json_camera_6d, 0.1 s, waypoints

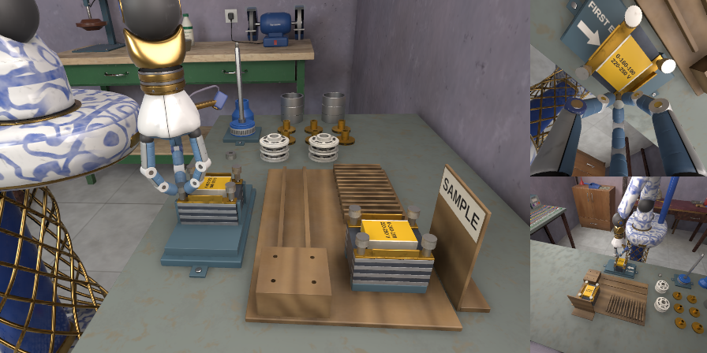R -134 11 546, 3 88 47, 21 46 -86, 12, tips 0 -14 146, 12 7 146, -13 7 146. Base. Camera 355, -3 -88 -47
{"arm": {"position": [-0.134, 0.011, 0.546], "rotation": [0.978, -0.127, 0.166, 0.206, 0.458, -0.865], "gripper": 0.012, "thumb": [0.000, -0.014, 0.146], "index": [0.012, 0.007, 0.146], "middle": [-0.013, 0.007, 0.146]}, "base": [0.000, 0.000, 0.000]}

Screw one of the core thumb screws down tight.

{"arm": {"position": [-0.134, 0.011, 0.547], "rotation": [0.865, 0.211, -0.454, -0.500, 0.422, -0.756], "gripper": 0.000, "thumb": [0.000, -0.011, 0.145], "index": [0.007, 0.005, 0.144], "middle": [-0.008, 0.003, 0.144]}, "base": [0.000, 0.000, 0.000]}
